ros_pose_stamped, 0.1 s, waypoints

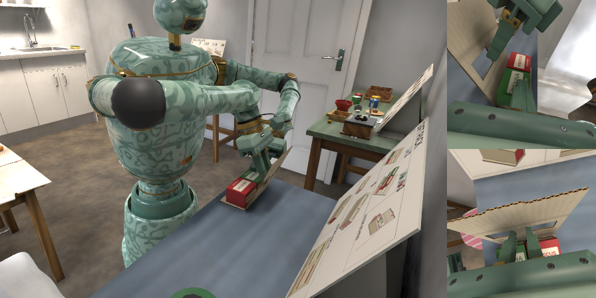R 519 -95 87, 40 0 -92, 1 -100 1, 19. L 456 -37 61, 1 -93 -36, -100 -2 0, 0. Base. Camera 750 -671 456, -48 76 -44, 84 54 2
right_pose: {position: {x: 0.5187, y: -0.0946, z: 0.0869}, orientation: {x: 0.979, y: 0.006, z: 0.204, w: 0.002}}
right_gripper: {position: 0.0189}
left_pose: {position: {x: 0.4564, y: -0.0370, z: 0.0611}, orientation: {x: 0.589, y: -0.578, z: 0.401, w: 0.397}}
left_gripper: {position: 0.0000}
base: {forward: 0.0000, left: 0.0000, turn_left: 0.000}

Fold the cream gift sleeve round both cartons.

right_pose: {position: {x: 0.5184, y: -0.0942, z: 0.0876}, orientation: {x: 0.979, y: 0.005, z: 0.202, w: 0.000}}
right_gripper: {position: 0.0589}
left_pose: {position: {x: 0.4562, y: -0.0376, z: 0.0547}, orientation: {x: 0.593, y: -0.581, z: 0.397, w: 0.392}}
base: {forward: 0.0002, left: 0.0000, turn_left: 0.000}
